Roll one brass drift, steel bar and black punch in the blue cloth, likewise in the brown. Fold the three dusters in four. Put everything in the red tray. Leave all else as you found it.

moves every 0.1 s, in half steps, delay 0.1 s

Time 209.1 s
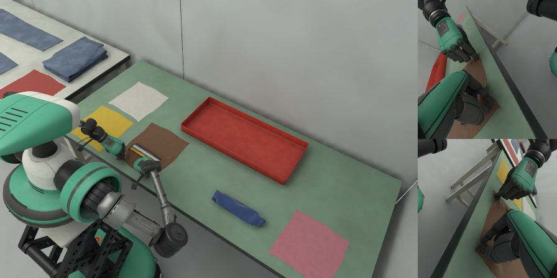C548 R429809471514596523421496561000t513537624i516553626m506543574r490540566l479539560e472759368 L395809496517596520416504554000t511456621i518451622m507455563r490458557l478458551e289739513

Rt502506500 Li499496503
Rt503512496i502488496m500500499r500500499l500500499 Lt503496500i500500501l500500502
R501500503500500500500t505527488i505473487m500500497r500500497l501500498 L501500503500500500500t503494500i500503500r500500501
R501500503t507539478i508462476l501500497
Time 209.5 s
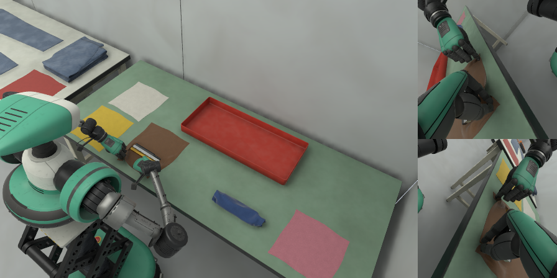C548 R429809470514596523421496561000t512538625i517552626m506543574r490540566l478539559e472759368 L395809496517596520416504554000t512459625i517448625m507456574r490460565l479461559e289738513

Rt508540478i509461475m500500497r500500497 Li501504499
Ri508462475m500500497r500500497l501500497 L500502500t503493498i501505498
Rt510537479m500500497r500500497 Lt504478492i503518493m500501499r500500498l500500499
Rt510536481i508466478m500500497r500500497l500501498 Lt506464484i506530484m500500497r500500497l500500497
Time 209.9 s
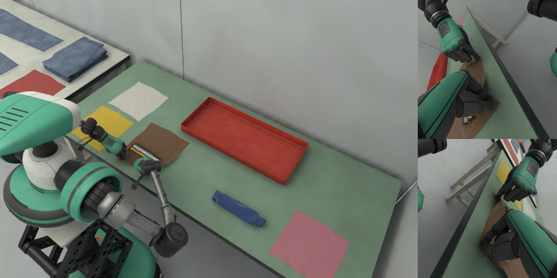C548 R429809471514596523421496561000t510541624i517548625m506544570r490540562l479539556e472759368 L396809496517596520416504554000t512458626i517447626m507456574r490460566l479461560e289738513

Rt509530486i506471483m500500497r500500497l500500498 Lt508457477i507538476m500500497r500500497l501500497
Rt507522491i504478489m500500497l500501498 Lm500500497r500500497l501499497
Rt507518493i503482491m500500497r500501497l500501498 Lt511466481i505526482m500500497r500500497
Rm500500497l500501498 Li505522485m500500497r500500497l500500498
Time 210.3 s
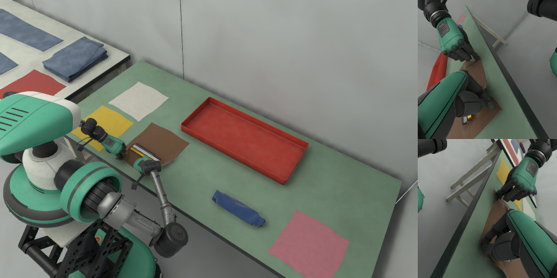C548 R429809471514596523421496561000t510541624i517549625m506544566r490540559l479540553e472759368 L396809496517596520416504554000t508448622i519461621m506453571r490460562l479461556e289738513

Rt507519493m500501498 Lt510475487i503516490m500500497r500500497l500500498
Rr499501499l500501499 Lt510477489i503515491m500500497r500499497l500500498
Rm500501499 Lt510478489m500500497r500499497l500499498
Rr500502499 L500496500t510481492i502513493m500500498l500500499
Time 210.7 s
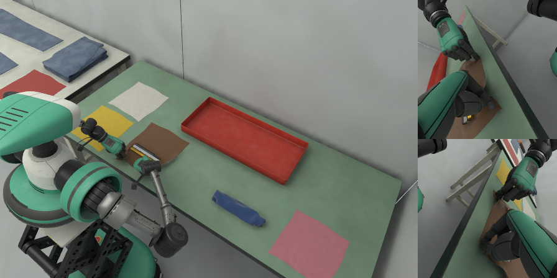C548 R429809471514596523421496561000t510541624i518549625m506544563r490541557l478541551e472759368 L396809496517596520416504554000t508446621i519460621m506451570r490460559l479460554e289738513

L497486501t509496498i500500499m500502500r500500502l501500502
L496480505499500502500t507516502i497482503m500505503r500501504l501501505
L496482507494500504500t505528503i497478503m500503502r500501507l500501504
L496490505492502506500t505526503i496474505
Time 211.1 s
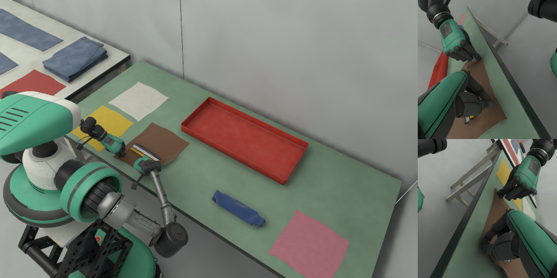C548 R429809471514596523421496561000t510541624i518549625m506545563r490543556l478542551e472759368 L395807497517596520416503554000t508448621i519458621m506453570r490459560l479460555e288737513

L498494506491502508500t506520503m500502503r500499503l500500502
L498496506491502508500t503507500m500501501r500500502
L499496504489502509500m500501501l500500502
L499498504489502507500i500499500m500501501r500500501
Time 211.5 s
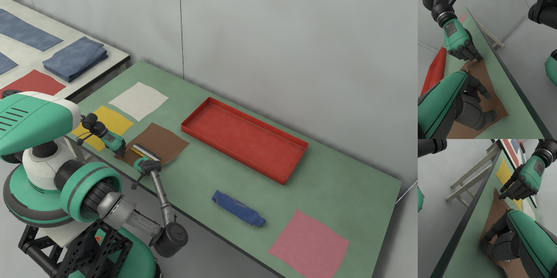C548 R429809471514596523421496561000t510541624i518549625m506545563r490543556l478542551e472759368 L395805498513598514416503555015t514474624i515433626m506456574r490460565l479461558e289736514

L501498503492500506500m500501501
L500498500494500504500
L500498500497500503500
L500500500
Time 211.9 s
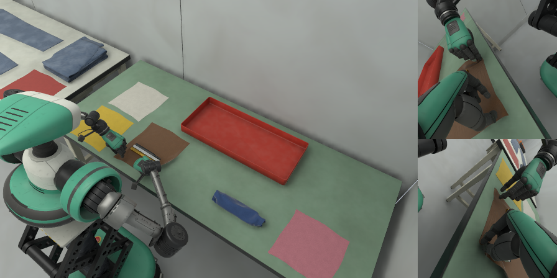C548 R429809471514596523421496561000t510541624i518549625m506545563r490543556l478542551e472759368 L394805498508599508417503555016t515475624i515432626m506456574r490460566l478461559e291736515

hold
hold
L500504500
L503508499499500502500
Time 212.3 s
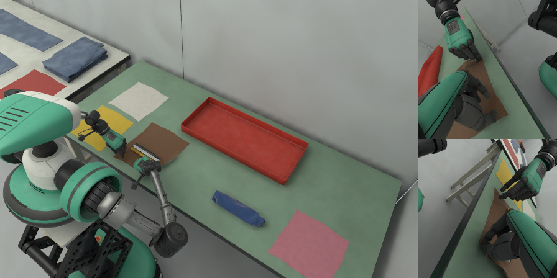C548 R429809471514596523421496561000t510541624i518549625m506545563r490543556l478542551e472759368 L394805498508599507417502555016t515475624i515432626m506456574r490460566l478461559e291737515

L504512499
L504512499501500503500
L503514499501500503500
L503514497
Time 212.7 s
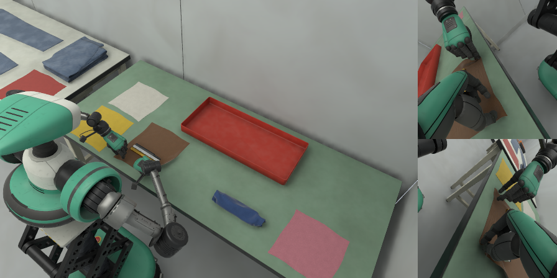C548 R429809471513596523421496561000t510541624i518549625m506545563r490543556l478542551e472759368 L395807498506600508417501555016t515475624i515432626m506456574r490460566l478461559e293738515

L503514499499500502500
L503510499499500502500
hold
Lt501499501
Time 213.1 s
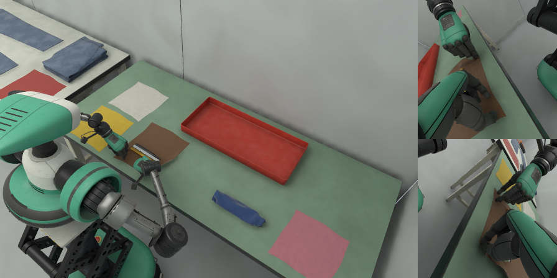C548 R429809471514596523421496561000t510541624i518549625m506545563r490543556l478542551e472759368 L396809498505600508417500555016t514475624i515433625m506456574r490460566l478461559e294739515

Li500498500
hold
L500510500t501497500i500502500
L503510499t501494500i500504500
L503510499
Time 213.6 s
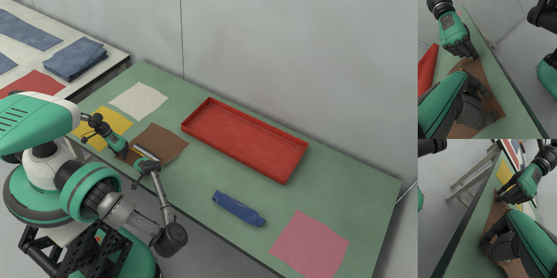C548 R429809471514596523421496561000t510541624i518549625m506545563r490543556l478542551e472759368 L396809498505600508417500555015t514475625i515433625m506456574r490460566l478461559e294739516

L505510497t501494500i500504500
L505510497t501494499i500504500
L506510496t501494499i500504500
L503510497t501495500i500504500
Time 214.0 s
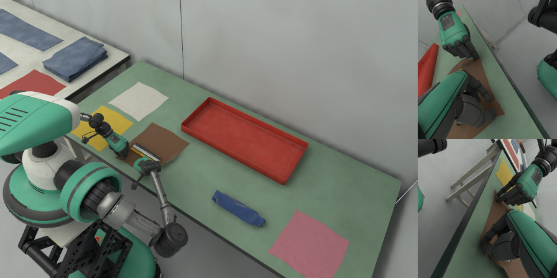C548 R429809471514596523421496561000t510541624i518549625m506545563r490543556l478542551e472759368 L397809497505600508417500555006t514469624i516439625m506456574r490460566l478461559e295739516

L503510497t501497500i500503500
L503508497t501497500i500503500
Lt501496500i500503500
Lt501496500i500503500
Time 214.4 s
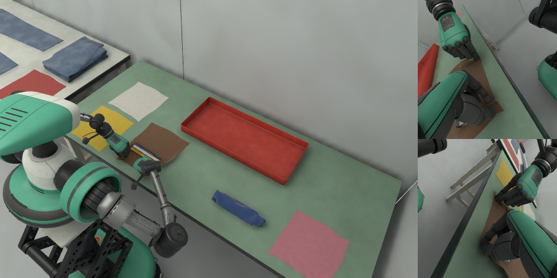C548 R429809471514596523421496561000t510541624i518549625m506545563r490543556l478542551e472759368 L398809496505600508417500555000t514465624i516444625m506456574r490460566l478461559e296739516

Lt501496500i500503500
Lt501496500i501504500
Lt501495500
Lt501495500i501505500
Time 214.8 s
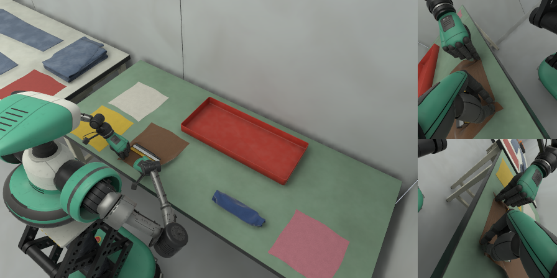C548 R429809471514596523421496561000t510541624i518549625m506545563r490543556l478542551e472759368 L398809496505600508417500555000t514462625i516446626m506456574r490460566l478461559e296740516

Lt501499500
Lt501496499i500503499
L498510499499500502500t502482493i503517493m500500498r500500498l501500499
Lt504468485i506530484m500500497r500500497l501500497
R502492501 L499504502t506459477i507538475m500500497r500500497
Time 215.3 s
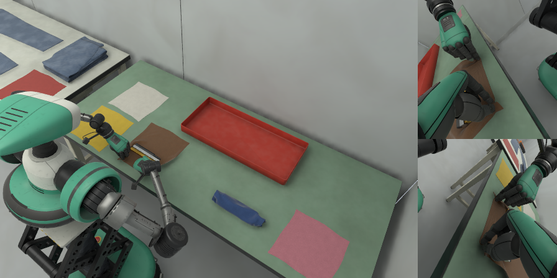C548 R429809471514596523421496561000t510541624i518549625m506545563r490543556l478542551e472759368 L398808496505600508417500555000t515461625i518447626m506456574r490460566l478461559e296739516

R503484503 L499496502i506538476m500500497r500500497l501500497
R508474509497500503500 L504486506499500502500m500500497r500500497
R510468514492500504500 L508474509497500501500m500500497r500500497l500499498
R513468517492500506500 L509470511495500503500m500500497r500500497l500500498
